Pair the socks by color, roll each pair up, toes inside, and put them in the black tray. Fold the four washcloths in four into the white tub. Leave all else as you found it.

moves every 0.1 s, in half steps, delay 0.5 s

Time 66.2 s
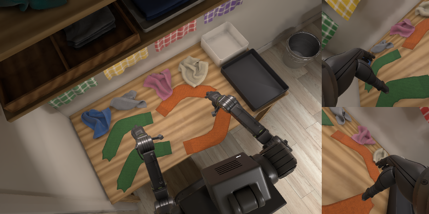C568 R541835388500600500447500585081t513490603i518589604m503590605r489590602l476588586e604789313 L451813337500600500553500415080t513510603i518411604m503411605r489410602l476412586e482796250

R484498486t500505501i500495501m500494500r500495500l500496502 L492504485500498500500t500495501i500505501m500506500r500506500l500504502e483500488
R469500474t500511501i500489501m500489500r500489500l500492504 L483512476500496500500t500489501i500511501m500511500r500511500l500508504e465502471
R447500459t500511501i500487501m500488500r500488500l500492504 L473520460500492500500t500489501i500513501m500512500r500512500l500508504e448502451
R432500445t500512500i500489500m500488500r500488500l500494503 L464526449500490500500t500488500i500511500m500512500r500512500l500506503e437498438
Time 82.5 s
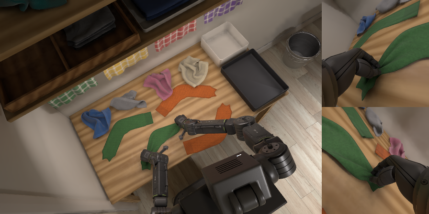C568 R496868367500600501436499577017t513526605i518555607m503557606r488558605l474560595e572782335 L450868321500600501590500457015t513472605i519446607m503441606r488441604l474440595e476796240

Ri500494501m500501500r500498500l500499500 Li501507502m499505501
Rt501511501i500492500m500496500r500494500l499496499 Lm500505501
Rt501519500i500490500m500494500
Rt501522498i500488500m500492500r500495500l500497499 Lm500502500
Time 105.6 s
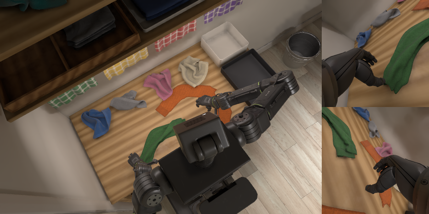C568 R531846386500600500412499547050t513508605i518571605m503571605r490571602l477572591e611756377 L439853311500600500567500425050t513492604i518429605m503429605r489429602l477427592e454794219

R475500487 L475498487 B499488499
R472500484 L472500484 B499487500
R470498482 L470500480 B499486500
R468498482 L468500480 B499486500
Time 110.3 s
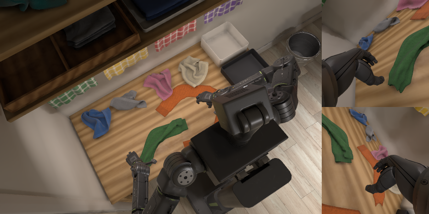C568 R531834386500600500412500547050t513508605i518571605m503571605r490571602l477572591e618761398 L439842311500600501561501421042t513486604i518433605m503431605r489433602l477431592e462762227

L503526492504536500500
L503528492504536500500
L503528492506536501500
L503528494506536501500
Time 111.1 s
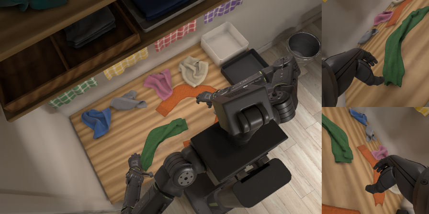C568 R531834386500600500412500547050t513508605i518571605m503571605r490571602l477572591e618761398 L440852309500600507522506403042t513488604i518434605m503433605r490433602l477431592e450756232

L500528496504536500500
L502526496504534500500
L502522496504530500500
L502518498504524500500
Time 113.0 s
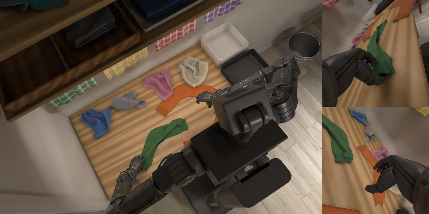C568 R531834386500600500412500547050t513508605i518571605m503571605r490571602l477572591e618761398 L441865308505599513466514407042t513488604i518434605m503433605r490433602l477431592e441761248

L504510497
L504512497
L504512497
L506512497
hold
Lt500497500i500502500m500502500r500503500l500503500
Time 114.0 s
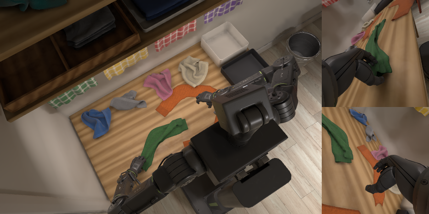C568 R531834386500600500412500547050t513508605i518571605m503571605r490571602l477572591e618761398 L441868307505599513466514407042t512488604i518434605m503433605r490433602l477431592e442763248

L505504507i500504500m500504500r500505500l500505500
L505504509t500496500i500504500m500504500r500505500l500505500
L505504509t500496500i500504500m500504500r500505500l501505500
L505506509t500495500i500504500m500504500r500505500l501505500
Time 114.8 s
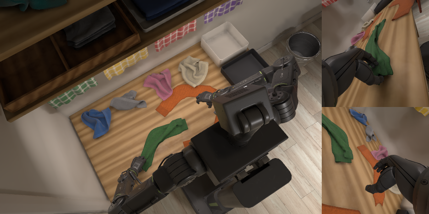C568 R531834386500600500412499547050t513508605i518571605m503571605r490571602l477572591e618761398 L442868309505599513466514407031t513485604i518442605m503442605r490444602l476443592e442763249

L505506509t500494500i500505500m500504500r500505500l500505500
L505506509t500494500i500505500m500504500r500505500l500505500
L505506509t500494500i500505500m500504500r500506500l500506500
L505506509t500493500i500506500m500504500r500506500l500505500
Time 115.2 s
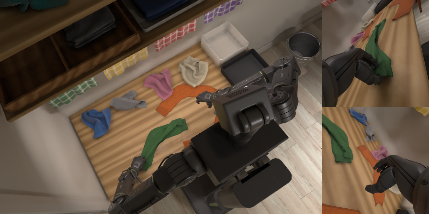C568 R531834386499600500412499547050t513508605i518571605m503571605r490571602l477572591e618761398 L443868310505599513466514407024t512483604i517447605m503446605r490450602l477449592e442764249

Lt500492500i500506499m500504500
Lt500493500i500506499m500504501
Lt500492500i500505499m500504501
Lt500492500m500505500
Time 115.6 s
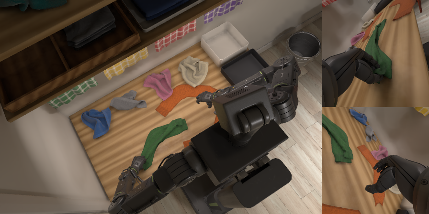C568 R531834386499600500412499547050t513508605i518571605m503571605r490571602l477572591e618761398 L443868311505599513466514407015t512480604i517453606m503452605r489457603l476456592e442764250

Lt500491499m500505499
L502506498t500493499i500501500m500502499
Lt502481494i499508497m500505498
L502506498498500500500t504469487i498514493m501508496
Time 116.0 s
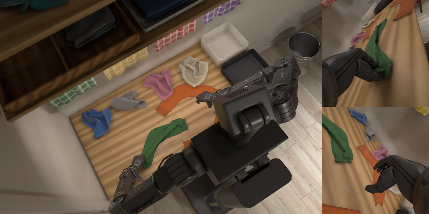C568 R531834386499600500412499547050t513508605i518571605m503571605r490571602l477572591e618761398 L443868312505599513466514407006t512476605i518458605m503456605r489461603l476460592e442764250

L502502500494500501500t505462480i497519490m501511494
L504498502487500504500t505462480
L505492505481500508500i497520489
L507488507477500509500
L507484509472500511500
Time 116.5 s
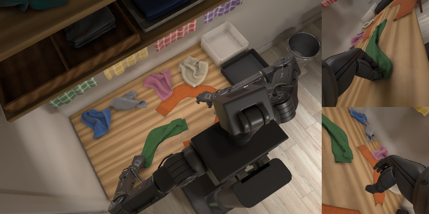C568 R531834386499600500412499548050t513508605i518571605m503571605r490571602l477572591e618761398 L443868312505599513466514407001t512473606i518460605m503459606r489462602l476460592e442764250

L508482513470500512500
L508484513470500512500
L505484511472500513500
L503486510470500512500
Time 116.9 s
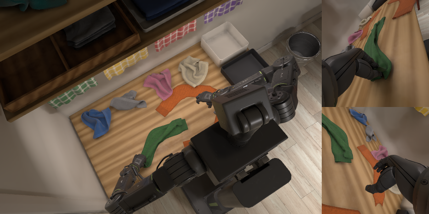C568 R531834386500600500412500547050t513508605i518571605m503571605r490571602l477572591e618761398 L444867313502600505465506406000t512472605i518460605m505460606r489462602l476460592e440762252

L501488512470500512500e476450630
L498490514468500514500e488464611
L502492514468500514500e499480589
L508494515466500512500e505490573
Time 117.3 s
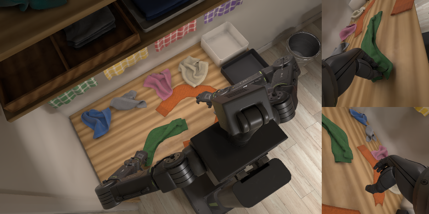C568 R531834386500600500412500548050t513508605i518571605m503571605r490571602l477572591e618761398 L445865315496599488466488407000t512472605i518460605m505460606r489462602l476460592e431754264

L512496516468502512500e509498570
L514498518469502510500e513504570
L514500520469500510500e517504573
L512502520468500512500e521508571
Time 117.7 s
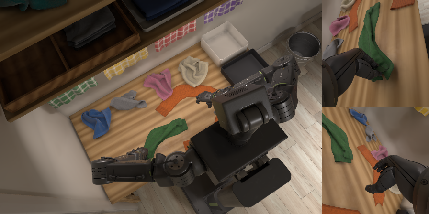C568 R531834386500600500412500547050t513508605i518571605m503571605r490571602l477572591e618761398 L445863317489595472468470410000t512472605i518460605m505460605r489462602l476460592e425746284

L512502520470500512500e524512565
L512504520470500512500e525518556
L510508517470500512500e528526548
L508510515472500511500e528532538
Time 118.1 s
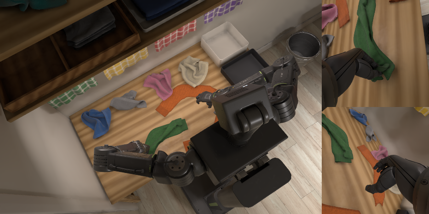C568 R531834386500600500412500547050t513508605i518571605m503571605r490571602l477572591e618761398 L446862319482587454470451418000t512472605i518460605m505460605r489462602l476460592e426745295

L509512511475500509500e527536528
L507510509479500507500e522532517
L505508505485500506500e519530512
L502506500491500505500e511518505
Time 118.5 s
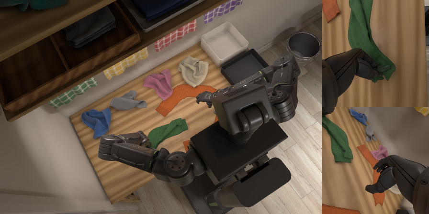C568 R531834386500600500412500547050t513508605i518571605m503571605r490571602l477572591e618761398 L447863323477576439474435429000t512472605i518460605m505460605r489462602l476460592e430747307

hold
L500500498
hold
hold
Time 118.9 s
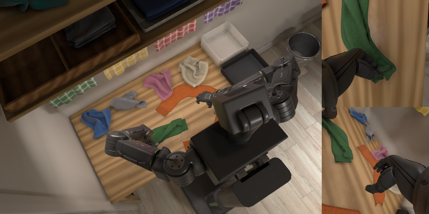C568 R531834386500600500412500547050t513508605i518571605m503571605r490571602l477572591e618761398 L448864325473564428478423440000t512472605i518460605m505460605r489462602l476460592e434752312

L503500504
L506500513e506510501
L510502517e508514501
L510500519e508516499
L510502519e508514501
L508500519t505463481i497518490e508514501
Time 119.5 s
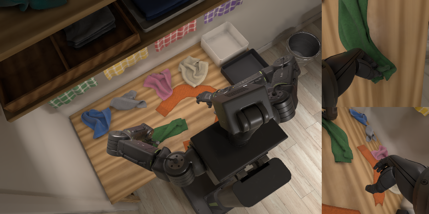C568 R531834386500600500412500547050t513508605i518571605m503571605r490571602l477572591e618761398 L448865325472562426479421442000t512472605i518460605m505460605r489462602l476460592e435754313

Lt504472488i498511495m499504497r500496500l499496500e504512497
L502496502t501491496i500496500m499491500r499489500l499489501
L500494496t500505499i500486501m499486500r500486500l499484501e496506485
L500494496t500508499i499484501r500485501l501486500e496506483
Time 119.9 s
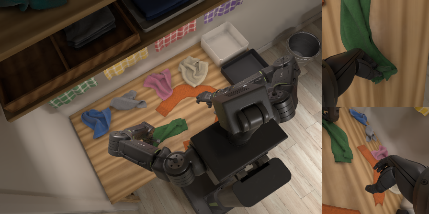C568 R531834386500600500412500547050t513508605i518571605m503571605r490571602l477572591e618761398 L449865327472562426479421442000t512472605i518460605m505460605r489462602l476460592e436756313

L499494494t500510500i498485499m499488499r501491500e496508485
L499494494t500505500i499493499m500490499e496506485
L499494494t500501500i499498500m500492500e496506485
Lm500494501e498506486
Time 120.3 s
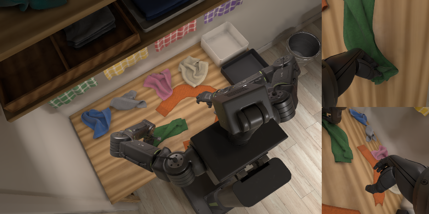C568 R531834386499600500412500547050t513508605i518571605m503571605r490571602l477572591e618761398 L450865330472562426479421442000t512471605i519459605m504458605r489457602l476456592e437758312

L499496496
L500498498m500497501
L504498502502500498500i501501500m500498501
L507496511506500497500m500499501
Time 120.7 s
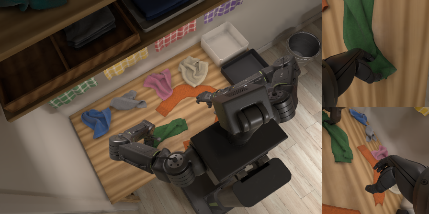C568 R531834386500600500412499547050t513508605i518571605m503571605r490571602l477572591e618761398 L450864329472562427479421442022t512478604i517443605m503444604r490444602l476442592e436759309

L510490519513500496500m500500501
L511484526517500494500m500501501
L511478526519500492500m500502501
L511474524519500492500m500503500
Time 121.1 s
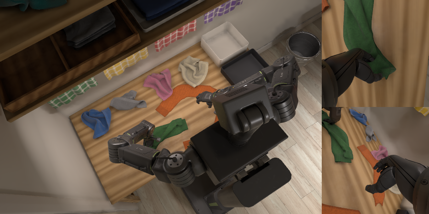C568 R531834386500600500412499547050t513508605i518571605m503571605r490571602l477572591e618761398 L450863329472562427479422442024t512478604i517443605m503440604r490443602l477442592e436759307

L508468519519500492500
L508466515519500492500
L505464509517500492500
L503466504517500494500
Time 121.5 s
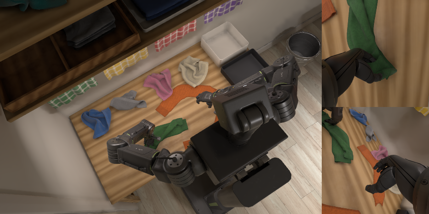C568 R531834386500600500412500547050t513508605i518571605m503571605r490571602l477572591e618761398 L451862332474567431477426437023t512478604i518444605m503440606r490443602l477442592e435758306

L502472502513500496500
L502480500510500497500
L502488500
L502494498502500498500
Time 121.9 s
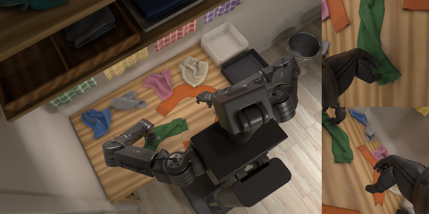C568 R531834386499600500412500547050t513508605i518571605m503571605r490571602l477572591e618761398 L452858337477576439474435429022t512478604i518444605m503443606r490443602l477442592e432755302

hold
L500498498
hold
hold
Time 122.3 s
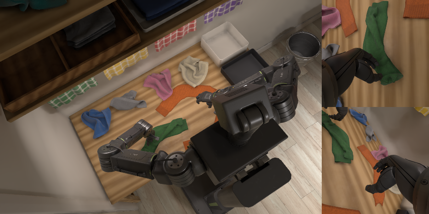C568 R531834386500600500412500547050t513508605i518571605m503571605r490571602l477572591e618761398 L453853338479581445472441424022t512478604i518444605m503443606r490443602l477442592e429751297

hold
hold
hold
L499500492506500497500t500504500i500496500m500496499r500495500l500495499
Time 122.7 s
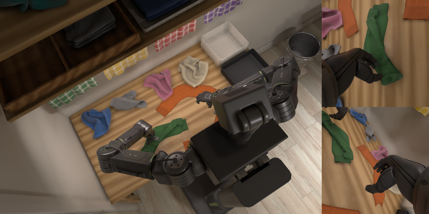C568 R531834386500600500412500547050t513508605i518571605m503571605r490571602l477572591e618761398 L453852338480582447471443423022t512478604i518444605m503443606r490443602l477442592e429751297

L496500485513502494500t500505500i500494500m500495499r500494500l500494499
L493500477520506488500m500496500
L492500471526508487500
L488500468530510486500
L488502466530508484500
L488504466530508484500
L488506468530508484500
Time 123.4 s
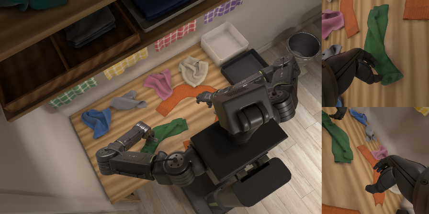C568 R531834386499600500412500547050t513508605i518571605m503571605r490571602l477572591e618761398 L452852337481584449470446421028t512481604i518440605m503440605r490439602l476438592e428751294

L488508470530510484500
L490512470530510484500
L489516474532508484500e491474539
L487520476532506486500e496488550
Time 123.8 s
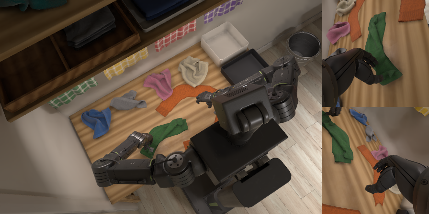C568 R531834386500600500412500547050t513508605i518571605m503571605r490571602l477572591e618761398 L451853332487593467461464415032t512483604i518438605m503438605r490437602l476436591e426749283

L488522480532508484500e502506534
L494524483530510484500e508526515
L498526486530510484500e514542502
L500528486528510483500e519550496
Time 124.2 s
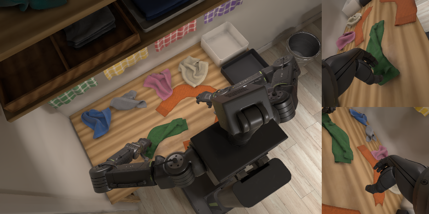C568 R531834386500600500412500547050t513508605i518571605m503571605r490571602l477572591e618761398 L449855327495599485454485413032t512483604i518438605m503438605r490437602l476436591e426746278

L499528490524506487500e519548496
L501528494515504492500e518544500
L502526498e516536500
L504524499e514528500
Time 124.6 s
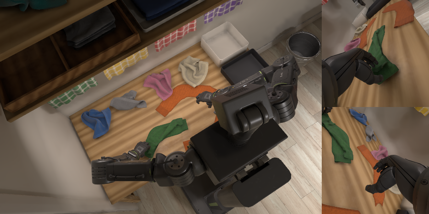C568 R531834386500600500412500547050t513508605i518571605m503571605r490571602l477572591e618761398 L447859325504600505449506414032t512483604i518438605m503438605r490437602l476436591e425746283

L502520498e510522499
L502514498e506516499
Le504510499
hold
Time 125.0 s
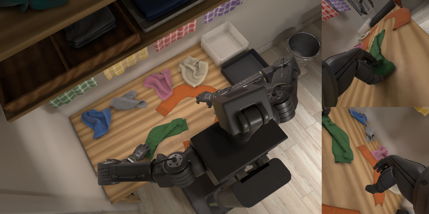C568 R531834386500600500412500547050t513508605i518571605m503571605r490571602l477572591e618761398 L447864324511598518447521418032t512483604i518438605m503438605r490437602l476436591e428754283

hold
Lt501501501
hold
Lt501499501i500502500m500502500r500502500l500502500
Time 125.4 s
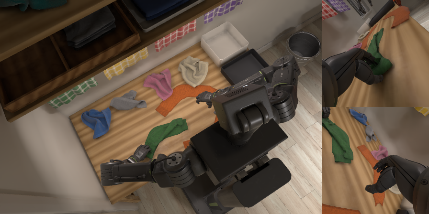C568 R531834386500600500412500547050t513508605i518571605m503571605r490571602l477572591e618761398 L447868324511598518447521418032t512483604i518438605m503438605r490437602l476436591e430758283

L502502500502500498500t501492499i499505499m500503499r500506500l500506500
L502502502504500497500t502483496i499509498m500505499r500507500l500506500
L503500504506500497500t503473491i499514497m500508498l501505500e505512493
L504498502506500497500t503474489i500515496m500509498r500504500l501504500e505512489
L504498500509500495500i500512497m500508498r500504500l500504500e508514487
L504498500509500495500t502485493i500512496m500507498r500504500l500504500
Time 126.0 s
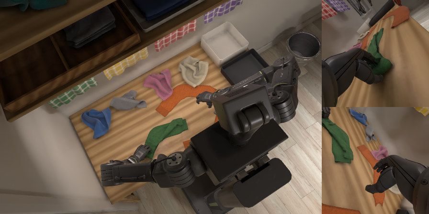C568 R531834386500600500412499547050t513508605i518571605m503571605r490571602l477572591e618761398 L447867324511598518447521418032t512483605i518438605m503438605r490438602l476436591e430758282

L504500502511500493500i499513496r500504500l500504500
L504500502511500491500t502484492i499514495m501507498r500504500l500503500e511520495
L504502502513500492500t502483492i499515495m501508498l500503500
L504502502515500490500t502482491r500503499
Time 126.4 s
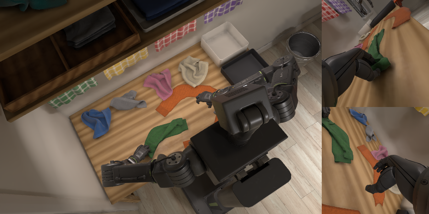C568 R531834386500600500412500547050t513508605i518571605m503571605r490571602l477572591e618761398 L447868325513597521447524419005t514464600i517447604m503445604r490445602l477443591e431759282

L504500502518500488500t502480490i500517494m500508498l500502500
L504500500520500486500t502480489m500509497r500502500
L504500500520500488500t502479489i500518493r500502500l500502500
L504502502515500490500i499519493m500510497r500503500
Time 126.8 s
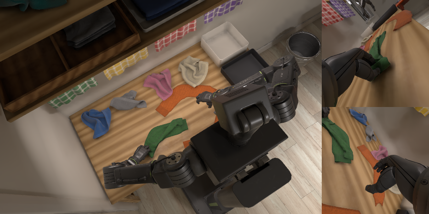C568 R531834386500600500412500547050t513508605i518571605m503571605r490571602l477572591e618761398 L448868325517595526448531421003t514464600i517447604m503447604r490449603l477448591e433762280

L504500502m500510496
L504498502504500497500t502478488i500520492l500501500
Li501520492m501510496r500502499l500502500
hold
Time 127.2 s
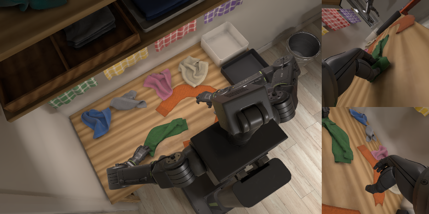C568 R531834386500600500412500547050t513508605i518571605m503571605r490571602l477572591e618761398 L448868326523590536451543424002t515463601i517447605m503448605r490451602l477450591e436767280

Lr500502499
Lr500502500
Lt501477487
hold
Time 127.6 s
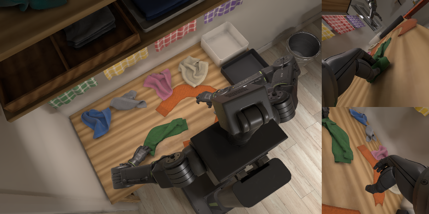C568 R531834386500600500412500547050t513508605i518571605m503571605r490571602l477572591e618761398 L449867327527587542453550428002t514463601i517447606m502449605r490453603l477452591e438771281

Lm501510495
Li498521491
L502498500493500505500
L504494502487500508500i495520492
L505490505478500515500i490518493m501511496r500502499l500501500
L505488505473500519500t500475486
L505486505469500522500i495520491e468446484
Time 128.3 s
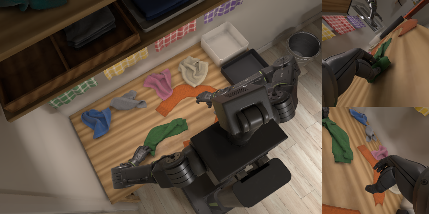C568 R531834386500600500412500547050t513508605i518571605m503571605r490571602l477572591e618761398 L449867327528586542453550428002t516463601i519447606m503449605r489454603l477454591e438771281

L505486505467500522500i500522491r500501500
L507486507467500522500m500510495l500501500
L507486507469500522500
L509488509469500522500
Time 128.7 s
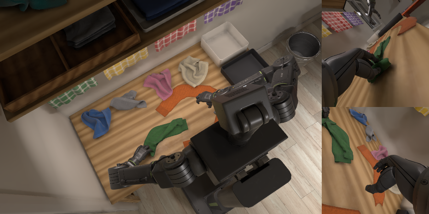C568 R531834386500600500412500547050t513508605i518571605m503571605r490571602l477572591e618761398 L449867327524590536451543425001t515463602i521448606m503450605r489455602l476454591e435767280

L509488509467500522500m501509496
L509490511467500522500
L509492511467500522500
L509492511467500522500
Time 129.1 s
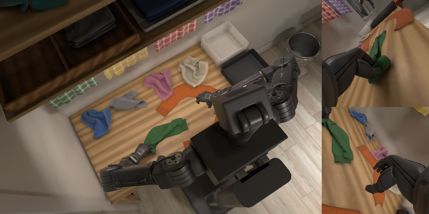C568 R531834386500600500412500547050t513508605i518571605m503571605r490571602l477572591e618761398 L450865328511598518447521418000t516463602i513449606m503452605r489457602l476455591e430758278

L511494511467500522500
L511494511467500524500e504484569
L511496511467500524500t501475485e508490564
L511496509467500522500e512498562
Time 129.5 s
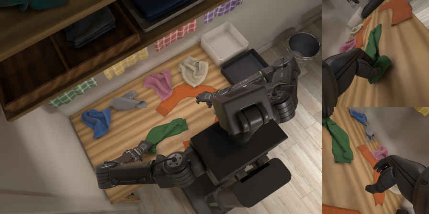C568 R531834386500600500412500547050t513508605i518571605m503571605r490571602l477572591e618761398 L450863329499600498445498416000t516463602i513449606m503453605r489457602l476456591e428752282

L511498511467500522500e517504561
L511500511467500522500e521512557
L510500513467500522500r500501500e524520551
L513502512467500522500e528526548
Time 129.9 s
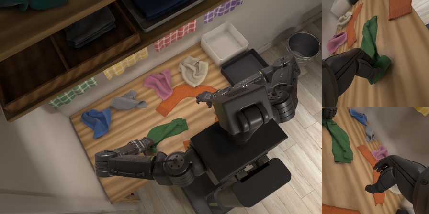C568 R531834386500600500412500548050t513508605i518571605m503571605r490571602l477572591e618761398 L451863331487597481447477418000t516463602i513449605m503453605r489457602l476456591e427748293

L513504512467500522500e533532546
L511504509467500522500e535536543
L511506509467500522500e539540541
L509506509469502520500e540542535
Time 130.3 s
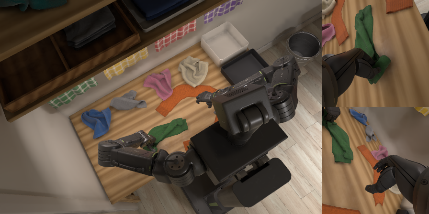C568 R531834386500600500412500547050t513508605i518571605m503571605r490571602l477572591e618761398 L452862332473588460452452427000t517463602i513450605m503453604r489457602l476456591e429749302

L509508507473502519500e541542529
L505506505478500515500e534536520
L504506502484500512500
L502504500491500509500
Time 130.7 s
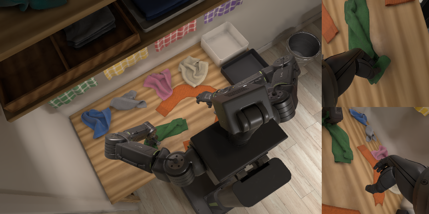C568 R531834386500600500412500548050t513508605i518571605m503571605r490571602l477572591e618761398 L453862334463573443460432438000t517463602i513450605m503454604r489458602l476456591e434754310

Lt500474485
hold
hold
hold
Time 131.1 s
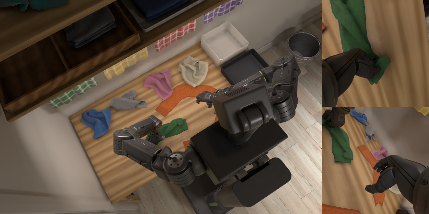C568 R531834386500600500412499548050t513508605i518571605m503571605r490571602l477572591e618761398 L454863335455558432468418452000t517463602i513450605m504454604r489458602l476456591e441761316

Ll501501500
hold
L500500496
hold
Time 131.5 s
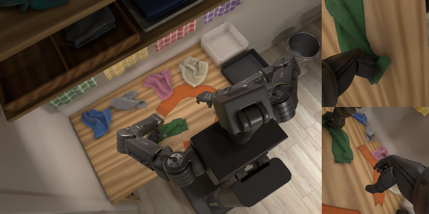C568 R531834386499600500412499547050t513508605i518571605m503571605r490571602l477572591e618761398 L455864335453553429471415455000t517463602i513450605m504454604r489458602l476456591e443762317

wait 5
L498498498t500475486
L499496496t498484492i503514494m500502498r500496501l499496501
L499494496t496502499i503503498m500494500r500490501l499492501
L499494496t495513502i503494500m500492501r500487500l500488500
L499494496t495515502i503493500m500491501
L499494496t496514501i503493500m500492501r500494500l500494500
Lt499505500i501497500m500494500r500497500l500496500
